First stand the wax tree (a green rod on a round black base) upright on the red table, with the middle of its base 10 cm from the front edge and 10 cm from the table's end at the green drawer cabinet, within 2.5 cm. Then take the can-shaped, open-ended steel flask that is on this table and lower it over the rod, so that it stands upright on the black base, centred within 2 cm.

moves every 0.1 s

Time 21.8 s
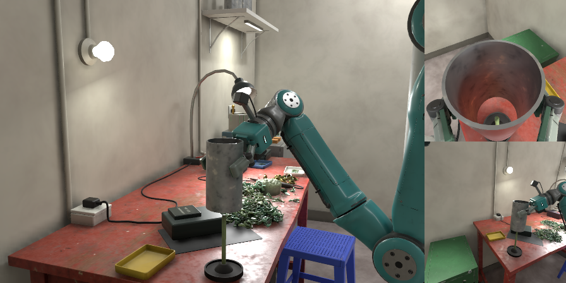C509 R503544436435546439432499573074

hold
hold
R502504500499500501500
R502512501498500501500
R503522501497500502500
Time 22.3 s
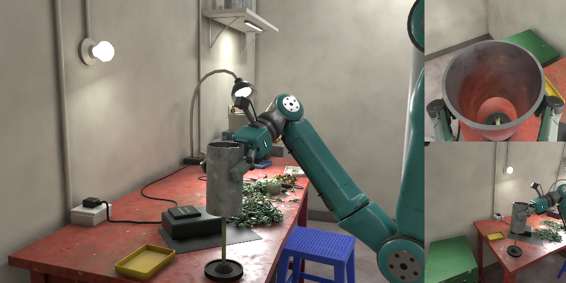C509 R503547436435544438431500573074

R503530502497500504500
R504536503497500504500
R504538503497500504500
R503537502497500504500
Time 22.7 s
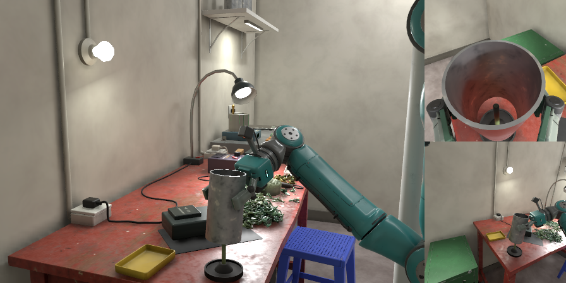C509 R504563437432536436431500572074

R503533502497500503500
R503524501498501502500
R503516501498501501500
R503509501
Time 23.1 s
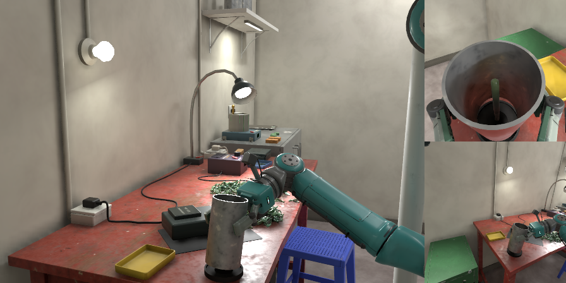C509 R505575438431531435432500573074

R502505501
R502502501501500500500
R503500502502500499500
R501500500504500496500
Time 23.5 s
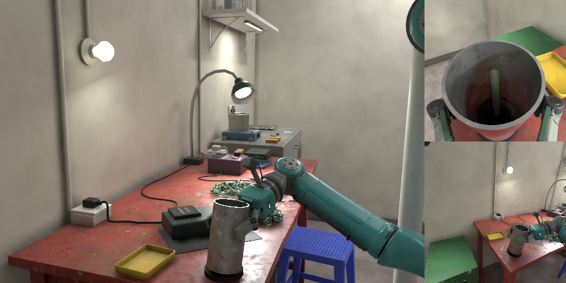C509 R505578439431532435432500573074

R497501497505500494500
R496502495506499494500
R497502495506499494500
R498501497
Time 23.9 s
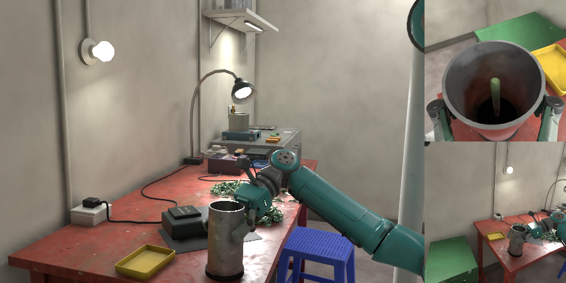C509 R503579437435545438431500572074

hold
hold
R501500500500500500522
hold
hold
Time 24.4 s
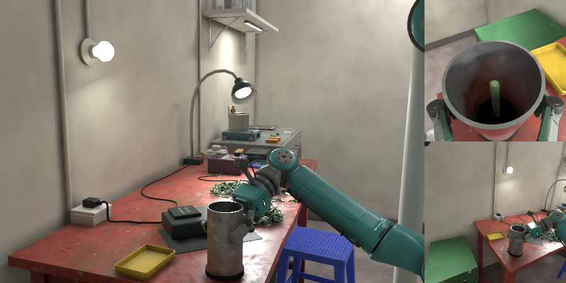C509 R503579437435545438431500572074

hold
hold
hold
R501498500
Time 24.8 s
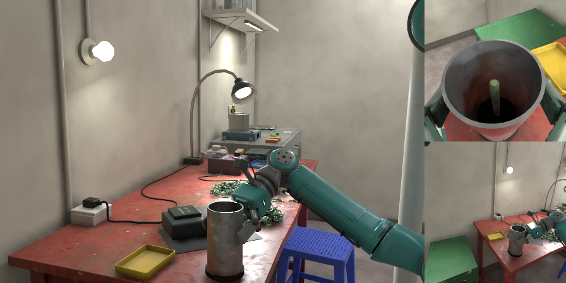C509 R503579437436545438431500572096

R503491502
R506482505
R511470508
R514460512
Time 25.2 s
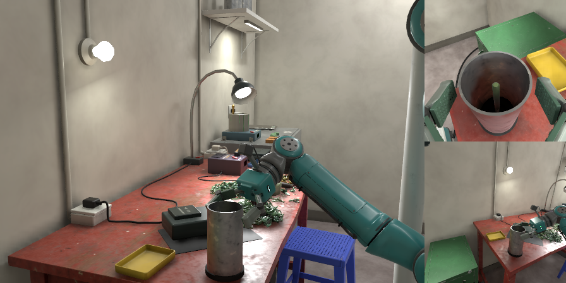C509 R507569440435545439431500573096

R515456513
R514457512
R511466509500500500500
R508477506
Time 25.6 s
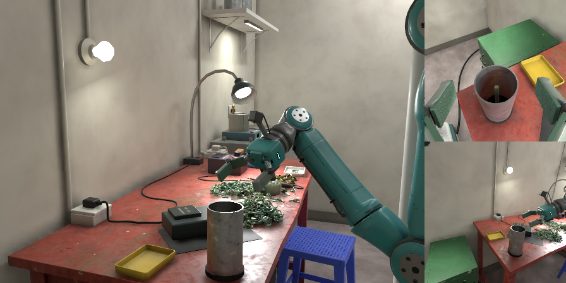C509 R512554445435546439432500573096

R504488503
hold
hold
hold
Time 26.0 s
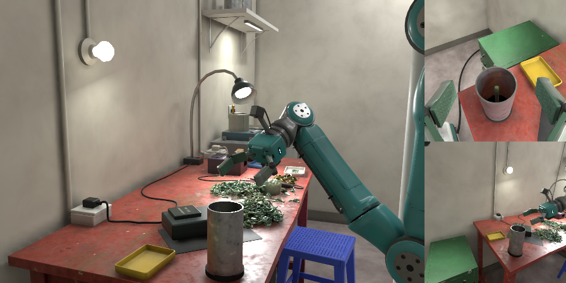C509 R512552445435545439431500573096

hold
R501499500
hold
hold
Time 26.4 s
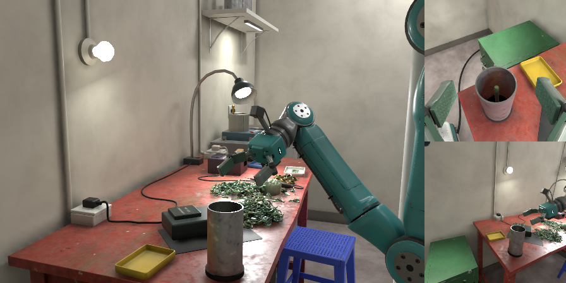C509 R512552445435545439431500573096

hold
hold
hold
hold
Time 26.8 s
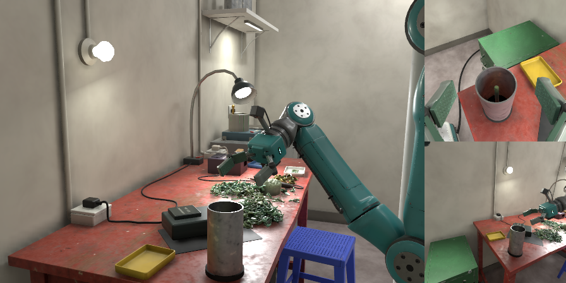C509 R512552445435545439431500573096

done
